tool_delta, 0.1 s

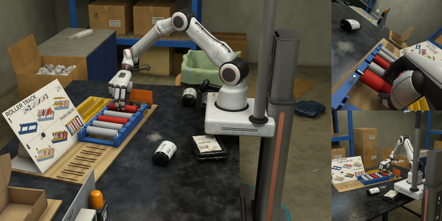R -231 899 1996, -6 98 -21, -29 -21 -93, 33, tips 22 39 176, 34 94 178, 9 94 178, -15 61 79, -31 60 72. Base. Camera 977, 0 42 91, 100 0 0

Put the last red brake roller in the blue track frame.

R500497511500500500485t502524493i499488497m500488496r500500500l501500500 B500500500
